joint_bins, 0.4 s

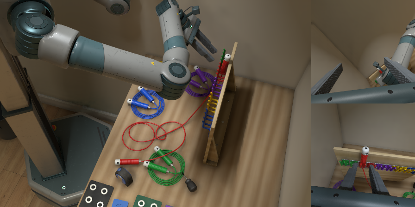R joints 71 30 -87 109 28 -108 -71, 686 -221 321, 58 -45 -68, -61 -79 1, 36. L joints 47 -13 -14 137 30 -111 159, 564 -55 641, 64 -71 -29, -75 -51 -41, 128. Torso joints 924. Camera 181 -1086 1426, 17 53 -83, 95 -31 -1

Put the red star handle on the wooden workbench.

126 132 126 109 124 150 119 71 128 128 128 128 128 128 128 255 128
